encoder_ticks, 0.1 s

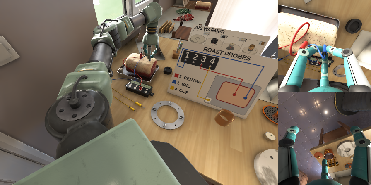R joints 112 81 -85 118 -132 146 97, 335 -429 1123, 0 0 -100, 42 91 0, 142, tips 0 -82 147, 71 41 147, -71 41 147. L joints 88 64 -79 57 124 -118 -164, 500 600 1001, 0 0 -100, 96 -29 0, 10, tips 0 13 146, 11 -6 146, -10 -6 146. Torso joints 388. Base. Head 57 48. Camera 68 66 1421, 37 56 -75, 83 -55 0
3326,2971,1083,3391,546,3713,3147,142,0,-82,147,71,41,147,-71,41,147,3045,2780,1145,2697,3464,700,177,10,0,13,146,11,-6,146,-10,-6,146,388,0,0,2048,2692,2595

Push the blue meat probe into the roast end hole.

3327,2972,1083,3392,546,3713,3147,142,0,-82,147,71,41,147,-71,41,147,3071,2777,1143,2692,3483,664,201,31,0,24,146,21,-12,146,-20,-12,146,389,0,0,2048,2692,2595
